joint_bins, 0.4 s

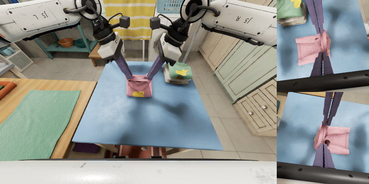R joints 100 35 -89 96 -71 77 -26, 471 -54 932, 0 36 -93, 100 -4 -1, 2. L joints 102 32 -91 92 -68 77 -33, 477 45 933, -3 -36 -93, -100 5 1, 4. Torso joints 267. Base. Head 0 52. Camera 145 0 1229, 61 0 -79, 0 -100 0

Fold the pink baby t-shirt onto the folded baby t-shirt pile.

122 110 125 83 133 134 98 0 120 109 128 81 131 137 100 13 128 128 128 128 128 128
